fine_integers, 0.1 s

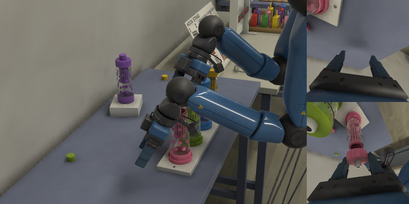R 420 185 228, 30 48 -82, -85 52 0, 57. L 470 336 114, 46 14 -88, -29 96 0, 75. Base. Camera 2 1284 793, 37 -82 -44, -92 -39 -4
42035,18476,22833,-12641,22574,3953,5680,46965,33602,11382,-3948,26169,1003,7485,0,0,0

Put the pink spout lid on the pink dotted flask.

42042,18477,22320,-12642,22574,3951,4714,46964,33602,11381,-3949,26169,1003,7485,6,6,3
